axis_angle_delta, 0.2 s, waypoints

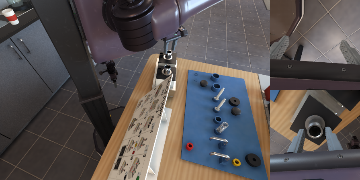R 370 45 972, 0 0 -100, -99 -12 0, 44. L 60 331 543, 0 0 -100, 0 100 0, 110. Base. Camera -48 -532 1478, 20 59 -78, 93 -36 -3

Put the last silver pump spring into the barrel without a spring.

right position: 0.0 -0.1 0.7
left position: 0.0 0.0 0.0; rotation: 0.70 -0.71 -0.06 0.1
base: 0.0 0.0 0.0
